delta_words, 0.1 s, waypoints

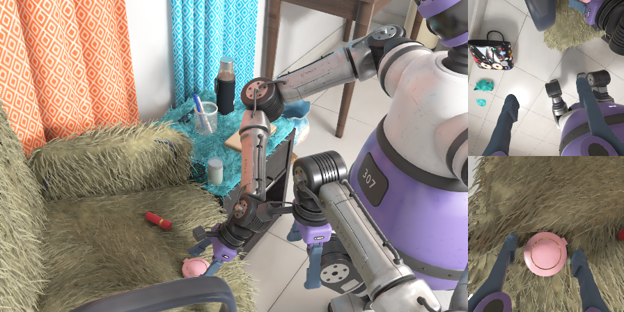R -53 953 765, -59 80 -9, -12 3 99, 94. L 160 725 612, 0 100 0, -19 0 98, 100. Camera 1054, 2 62 78, 100 -4 0

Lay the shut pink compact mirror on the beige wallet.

R up 1 tipleft 1 close 41 L right 0
